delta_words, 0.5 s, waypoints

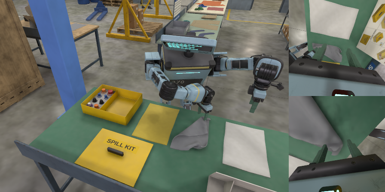R 417 946 1040, -1 100 0, -37 -1 93, 64. L 560 638 770, -1 100 1, -40 1 -92, 64. Base. Camera 996, -1 59 81, 100 1 0

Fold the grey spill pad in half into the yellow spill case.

R left 73 up 133 near 58 cw 10 L right 0 close 1 B500500500
